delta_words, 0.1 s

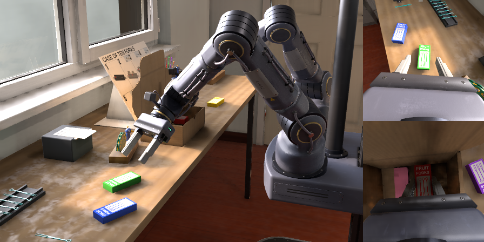R -34 501 1546, -47 87 18, 35 0 94, 42. L -133 476 1124, -55 64 -54, -70 0 71, 66. Base. Camera 553, 0 32 95, 100 1 0

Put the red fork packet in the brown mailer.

R left 3 down 21 away 1 tipaway 0 open 15 L right 0 B500500500
